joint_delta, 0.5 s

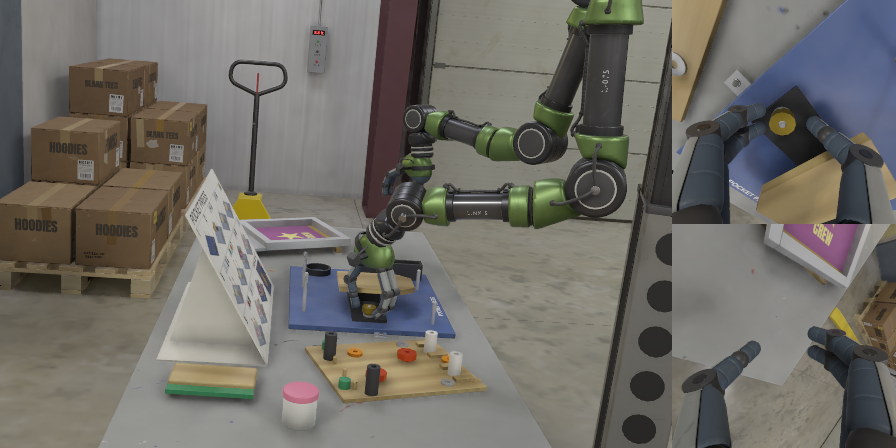R joints 24 7 91 0 -108 0, 522 -415 140, 46 -21 -86, 79 -35 51, 52, tips 0 -35 145, 12 34 146, -12 34 147. L joints -2 -12 94 19 -45 149, 435 180 40, -1 0 -100, 91 -41 -1, 45, tips 0 34 146, 12 -28 146, -12 -27 146. Torso joints 835. Base. Camera 100 1660 587, 26 -93 -24, -95 -29 8

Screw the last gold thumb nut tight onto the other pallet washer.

R500500500500500500501t500500500i500500500m500501500 L492496503464518564493t500493499i500502500m500502500 B500500500
